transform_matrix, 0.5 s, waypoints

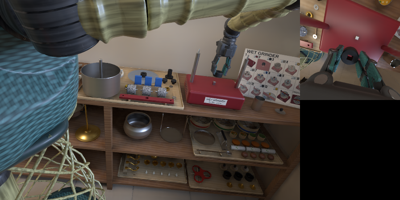R 873 -301 206, -1 1 -100, 59 -81 -1, 47. Base. Camera -118 -574 581, 69 49 -54, 63 -77 10
matrix: 0.807 0.590 -0.009 0.873 0.591 -0.807 0.010 -0.301 -0.002 -0.014 -1.000 0.206; gripper: 0.047
base: 0.000 0.000 0.000

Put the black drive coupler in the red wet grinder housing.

matrix: 0.807 0.591 -0.003 0.883 0.591 -0.807 0.005 -0.311 0.001 -0.005 -1.000 0.174; gripper: 0.037
